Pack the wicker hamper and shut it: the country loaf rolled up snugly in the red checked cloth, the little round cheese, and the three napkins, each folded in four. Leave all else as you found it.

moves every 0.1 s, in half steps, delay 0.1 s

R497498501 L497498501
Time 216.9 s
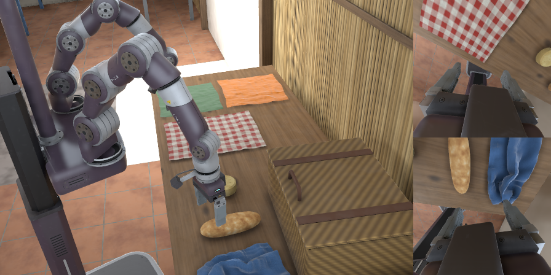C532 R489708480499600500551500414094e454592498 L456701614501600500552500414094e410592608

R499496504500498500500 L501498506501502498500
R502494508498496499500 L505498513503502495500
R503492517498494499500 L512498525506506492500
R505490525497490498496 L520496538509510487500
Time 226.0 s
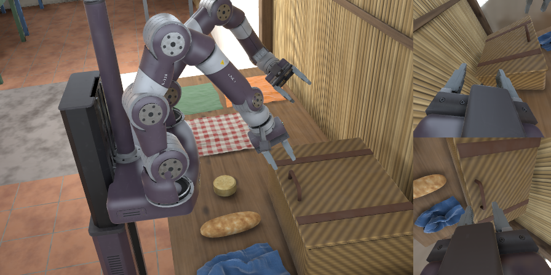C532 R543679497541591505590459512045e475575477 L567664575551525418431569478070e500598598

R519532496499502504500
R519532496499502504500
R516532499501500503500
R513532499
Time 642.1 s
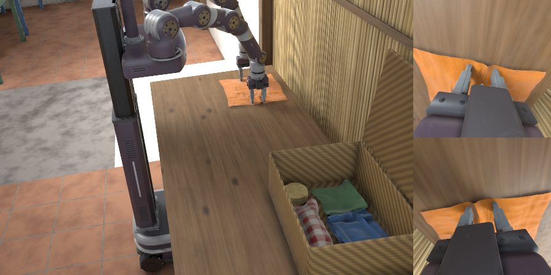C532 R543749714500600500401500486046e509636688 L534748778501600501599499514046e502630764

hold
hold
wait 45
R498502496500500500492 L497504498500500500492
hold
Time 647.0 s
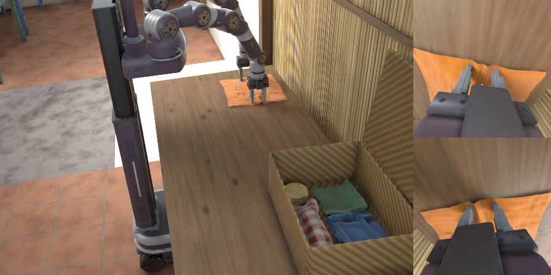C532 R543749714500600500401500486046e509636688 L534748778500600500599499514046e502630764

L497504498499500502497
hold
hold
hold
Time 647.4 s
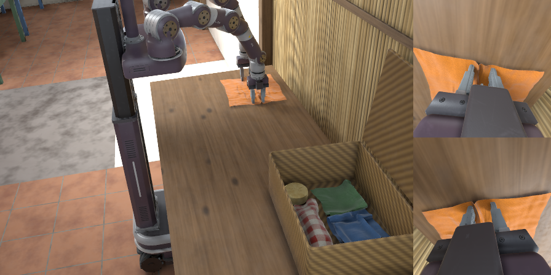C532 R543749714500600500401500486038e509636688 L534748778500600500599500514036e502630764

hold
hold
L497504498500500500503
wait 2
L497504498499500502497
hold
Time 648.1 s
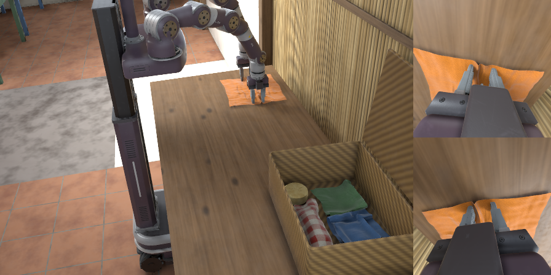C532 R543749714500600500401500486038e509636688 L534748778501600500599499514038e502630764

hold
L495504497
hold
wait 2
L495504497499500502503
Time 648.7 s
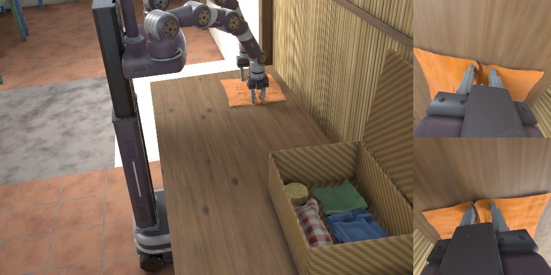C532 R543749714500600500401500486038e509636688 L534748779501600500599499514036e502630764

hold
L497504498500500500497
hold
hold
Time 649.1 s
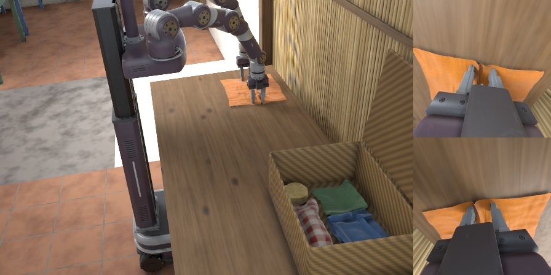C532 R543749714500600500401500486038e509636688 L534748778501600500599499514036e502630764

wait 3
L497504498499500502503
hold
hold
L497504498500500500497
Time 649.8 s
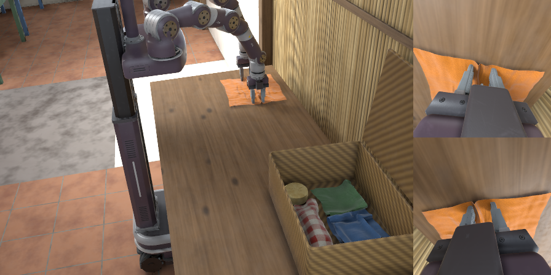C532 R543749714500600500401500486038e509636688 L534748778500600500599500514038e502630764

hold
hold
hold
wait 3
L495504497499500502503
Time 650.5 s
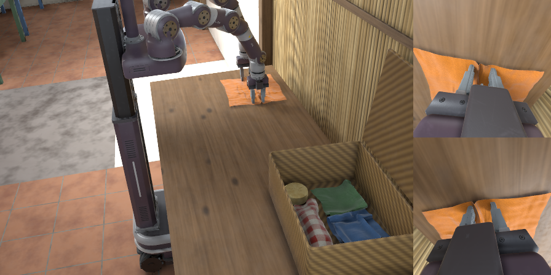C532 R543749714500600500401500486038e509636688 L534748779501600500599499514036e502630764

hold
L497504498
L497504498500500500497
hold
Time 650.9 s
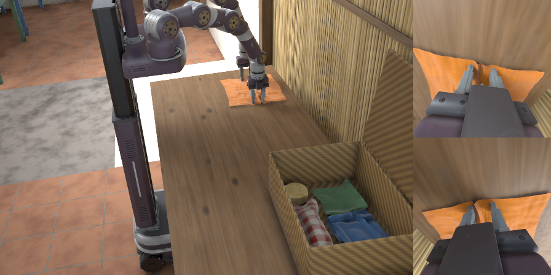C532 R543749714500600500401500486038e509636688 L534748778501600500599500514038e502630764

hold
hold
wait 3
L497504498499500502503
hold
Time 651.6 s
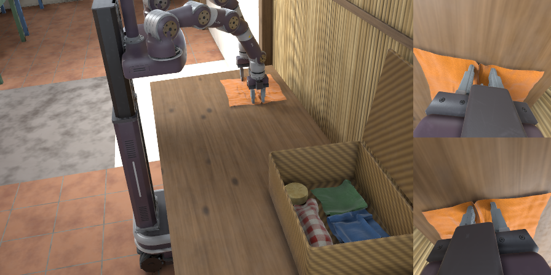C532 R543749714500600500401500486038e509636688 L534748778500600500599500514038e502630764

hold
L497504498500500500497
R498502499500500500492 L497504498500500500492
hold
